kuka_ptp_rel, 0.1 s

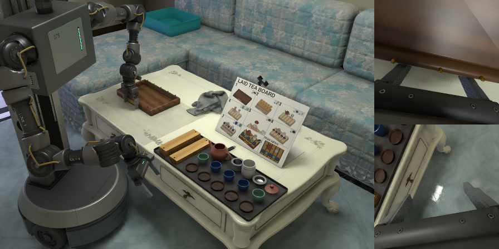R joints 19 16 -17 95 -61 -67 75, 558 -189 548, 47 14 -87, 13 -99 -9, 110. L joints 33 80 -116 116 -9 -33 -19, 119 478 466, -1 -1 -100, 88 -48 0, 100. Torso joints 544. Base. Camera 1032 -1146 1505, -28 79 -54, 94 33 0

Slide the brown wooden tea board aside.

L: PTP_REL {A1 1.00, A2 0.69, A3 1.02, A4 -2.28, A5 -1.88, A6 3.03, A7 -0.11}
